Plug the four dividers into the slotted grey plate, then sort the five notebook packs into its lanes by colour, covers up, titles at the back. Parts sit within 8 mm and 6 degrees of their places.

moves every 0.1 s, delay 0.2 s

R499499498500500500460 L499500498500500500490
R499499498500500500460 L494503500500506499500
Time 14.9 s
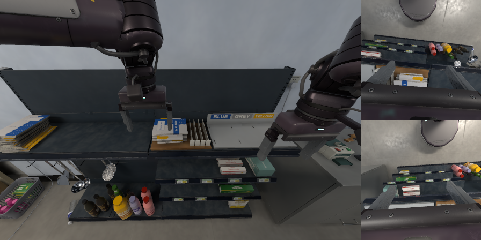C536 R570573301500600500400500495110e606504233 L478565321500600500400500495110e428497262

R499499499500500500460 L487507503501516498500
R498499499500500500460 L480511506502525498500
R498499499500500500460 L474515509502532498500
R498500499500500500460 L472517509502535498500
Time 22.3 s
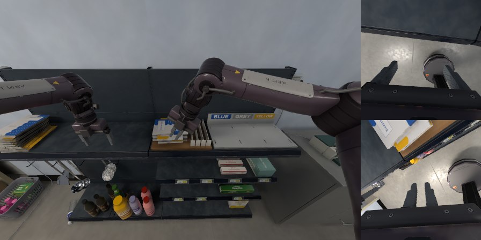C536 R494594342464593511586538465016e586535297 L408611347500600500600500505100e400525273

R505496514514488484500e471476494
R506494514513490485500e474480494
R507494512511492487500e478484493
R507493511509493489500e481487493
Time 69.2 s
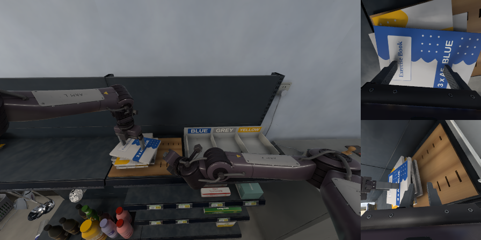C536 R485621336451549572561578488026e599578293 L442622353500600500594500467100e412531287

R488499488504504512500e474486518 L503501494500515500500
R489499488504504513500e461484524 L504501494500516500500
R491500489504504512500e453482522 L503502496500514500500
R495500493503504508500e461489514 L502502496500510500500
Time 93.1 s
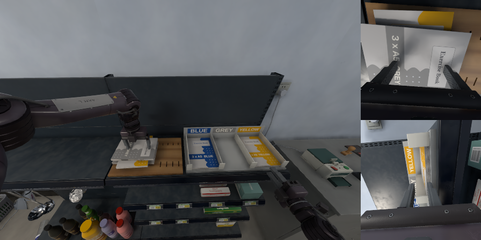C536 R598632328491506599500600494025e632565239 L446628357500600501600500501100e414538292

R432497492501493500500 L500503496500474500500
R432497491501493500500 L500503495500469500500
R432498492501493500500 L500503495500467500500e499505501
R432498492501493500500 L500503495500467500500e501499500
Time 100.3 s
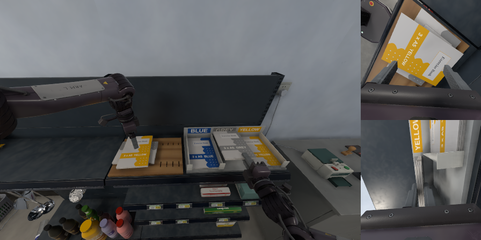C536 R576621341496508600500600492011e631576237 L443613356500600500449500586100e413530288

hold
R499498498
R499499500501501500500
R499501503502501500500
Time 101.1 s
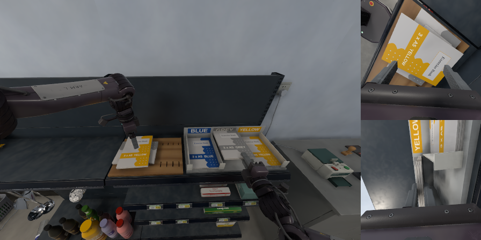C536 R576624343497506600500600494011e630581236 L443613356500600500449500586100e413530288

R499514498
R499514498
R499512499
R499510499
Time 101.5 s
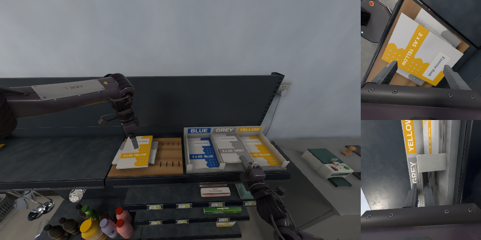C536 R576631343497506600500600494011e628587235 L443613356500600500449500586100e413530288

R499507499
R499505498
hold
R499500499
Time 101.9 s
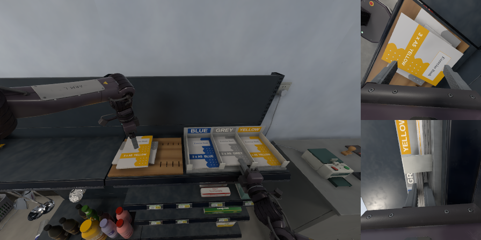C536 R576635343497506600500600494011e627590234 L443613356500600500449500586100e413530288

hold
hold
hold
R499499499
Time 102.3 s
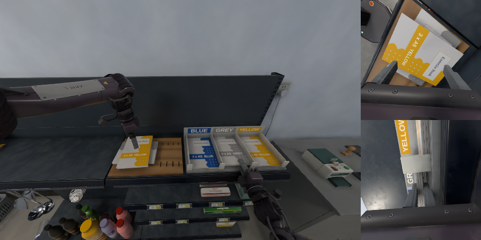C536 R576635343497506600500600494011e627590235 L443613356500600500449500586100e413531288

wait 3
R499499499500500500510
R499499499500500500505
R499499499501500500500
hold
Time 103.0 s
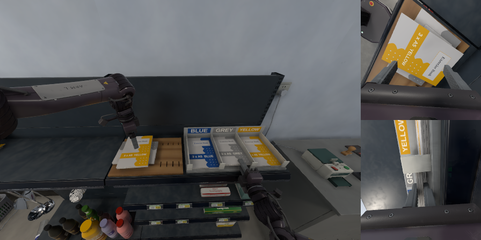C536 R576635343497507600500600493012e627590235 L443613356500600500449500586100e413531288

hold
hold
hold
hold
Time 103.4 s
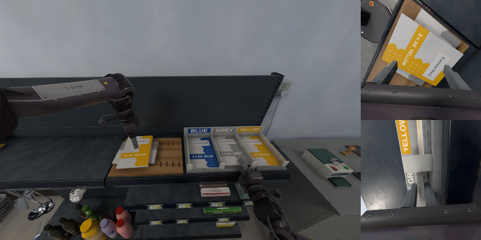C536 R576634343497506600500600494016e627590235 L443613356500600500449500586100e414531288

hold
R500501491 L499508501500507500500
R500501483 L499517504500516500500
R500500478 L499524506500523500500
R499499474 L499527506501527500500
R492494473500499500500 L500524504501522500500
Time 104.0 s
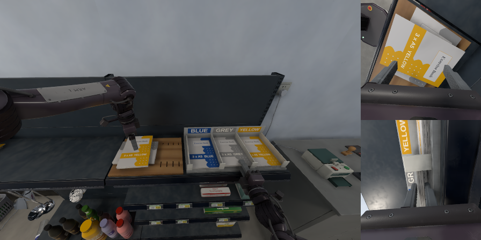C536 R576635339497506600500600494017e628588233 L443619358500600500463500593100e415533290

R480493473500498500510 L499519502500514500500
R460496480501495500500 L499514501500507500500
R443498489502492500500 L498512500
R436498492502491500500 L498507500
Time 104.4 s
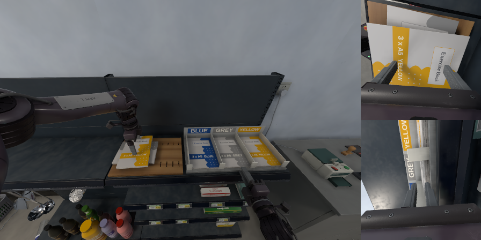C536 R570633328494507600500600493016e628589231 L443629360500600500492500600100e417537293

R435497492502491500500 L499502497501499500500
R434499492501490500500 L501502492500493500500
R435499492501490500500e473535503 L504502486500486500500
R436499491501490501500e471533506 L505502481500481500500
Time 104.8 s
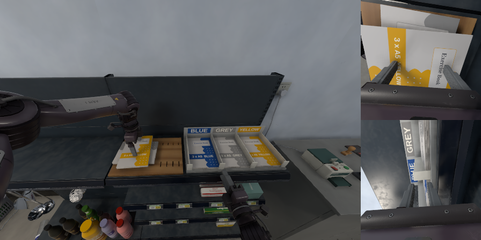C536 R542633324481504598501600496026e617607228 L443631360500600500491500600100e416538293

R435499491501490501500 L505502480500480500500
R435499491501490500500 L505502481500481500500
R436499492501491500500 L505502484500483500500
R437499493501491500500 L503502490500490500500
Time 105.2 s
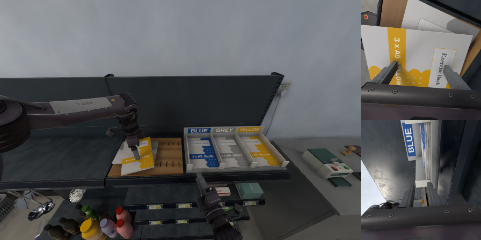C536 R514632321467502594500600498026e603621230 L445631353500600500464500593100e411539290

R438499494501492500500 L501502495
R442500499501494500500
R446500503e455516515
R458499505e462511513
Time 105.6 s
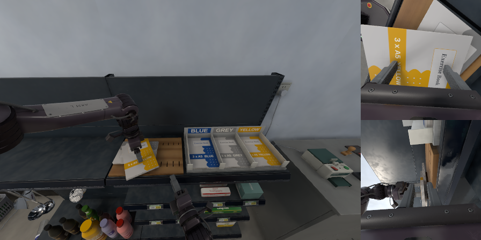C536 R489632319457501590500600500026e590630232 L447631350500600500453500589100e410539290

R471499504500499500500
R486500502
hold
hold
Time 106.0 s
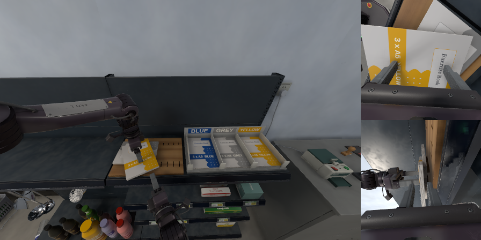C536 R470632320454500589500600501026e573635236 L447631350500600500453500588100e410539289

hold
R497500507
R492500515499501501500
R490500517
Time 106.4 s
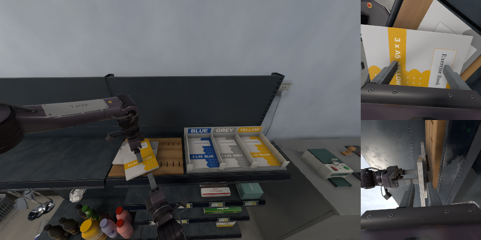C536 R468632321454500589501600500026e571636237 L447631350500600500453500588100e410539289

R491500516
R493500515
R494500513
R497499507
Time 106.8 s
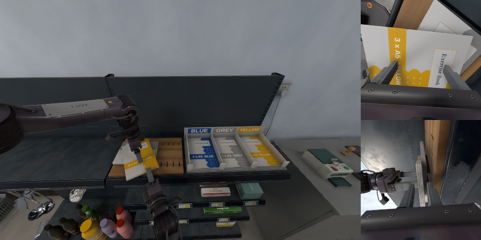C536 R465632328455500589500600500026e566636241 L447631350500600500453500588100e410539289

hold
hold
R501499499500500500474
hold
hold
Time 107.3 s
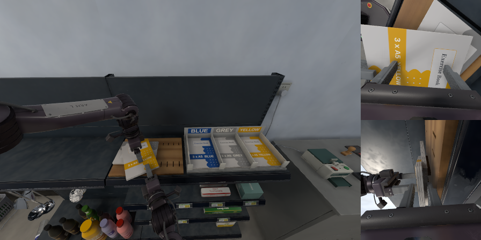C536 R463632332455500589500600499026e564636243 L447631350500600500453500588100e410539289

R501500499
hold
hold
hold
hold
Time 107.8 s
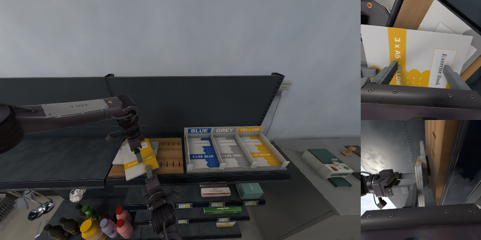C536 R463632332455500589500600499011e564636243 L447631350500600500453500588100e410539289

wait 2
L500490498
R502498499 L499478499
R506491499 L497470505
R513482499500501500500 L494468511e512483499
R530479501501503501500 L494471512e516481500
